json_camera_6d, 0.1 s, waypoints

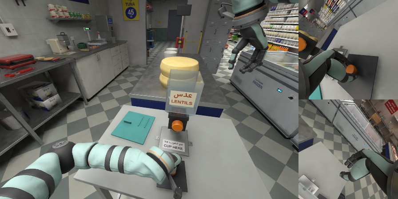R 275 -99 350, -18 79 58, 97 25 -5, 22, tips 13 22 104, 17 56 105, 3 56 105. L 96 287 459, 1 83 56, -68 42 -60, 26, tips 12 -18 104, 17 -57 106, 4 -57 105. Base. Head 3 23. Camera 530, -1 -83 -56
{"right": {"position": [0.275, -0.099, 0.350], "rotation": [0.185, -0.555, 0.811, 0.967, 0.252, -0.048], "gripper": 0.022, "thumb": [0.013, 0.022, 0.104], "index": [0.017, 0.056, 0.105], "middle": [0.003, 0.056, 0.105]}, "left": {"position": [0.096, 0.287, 0.459], "rotation": [0.734, 0.370, -0.569, -0.679, 0.417, -0.605], "gripper": 0.026, "thumb": [0.012, -0.018, 0.104], "index": [0.017, -0.057, 0.106], "middle": [0.004, -0.057, 0.105]}, "base": [0.000, 0.000, 0.000], "head": [0.052, 0.403]}

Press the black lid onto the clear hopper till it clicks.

{"right": {"position": [0.274, -0.099, 0.351], "rotation": [0.186, -0.556, 0.810, 0.966, 0.255, -0.047], "gripper": 0.023, "thumb": [0.013, 0.022, 0.104], "index": [0.017, 0.056, 0.105], "middle": [0.004, 0.056, 0.105]}, "left": {"position": [0.096, 0.286, 0.459], "rotation": [0.729, 0.374, -0.572, -0.684, 0.416, -0.600], "gripper": 0.008, "thumb": [0.013, -0.031, 0.101], "index": [0.017, -0.047, 0.103], "middle": [0.004, -0.055, 0.105]}, "base": [0.000, 0.000, 0.000], "head": [0.049, 0.404]}
